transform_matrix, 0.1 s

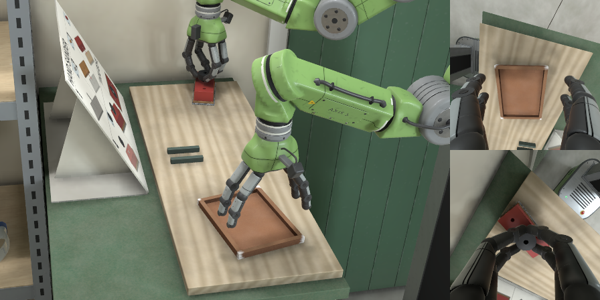R 451 -409 76, -1 0 -100, -63 78 1, 0, tips 19 -4 145, 18 9 145, -18 18 146, -18 -16 146. L 478 196 104, 0 0 -100, 98 20 0, 126, tips 18 74 147, 18 -74 147, -18 -74 147, -18 74 147. Base. Camera 849 1221 870, -23 -82 -52, -97 24 6
right matrix: -0.776 -0.630 -0.007 0.451 -0.630 0.776 0.004 -0.409 0.003 0.008 -1.000 0.076; gripper: 0.000; thumb: 0.019 -0.004 0.145; index: 0.018 0.009 0.145; middle: -0.018 0.018 0.146; ring: -0.018 -0.016 0.146
left matrix: -0.204 0.979 -0.002 0.478 0.979 0.204 0.000 0.196 0.000 -0.002 -1.000 0.104; gripper: 0.126; thumb: 0.018 0.074 0.147; index: 0.018 -0.074 0.147; middle: -0.018 -0.074 0.147; ring: -0.018 0.074 0.147
base: 0.000 0.000 0.000

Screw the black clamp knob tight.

right matrix: -0.982 -0.188 -0.005 0.450 -0.188 0.982 0.008 -0.410 0.004 0.009 -1.000 0.075; thumb: 0.018 0.003 0.141; index: 0.018 -0.003 0.139; middle: -0.018 0.004 0.141; ring: -0.018 -0.002 0.141
